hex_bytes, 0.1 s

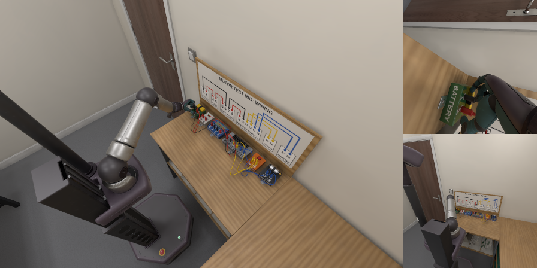R -115 995 976, 80 60 -1, -3 5 100, 40, tips 13 6 117, 16 78 118, 6 44 74, -10 40 66, -22 40 59. Base. Camera 1862, -6 80 60, 100 7 0

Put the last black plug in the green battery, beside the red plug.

7FB7E47908008008008328008008007FE81E7F680080080080080080080B7F38088027FF7FD
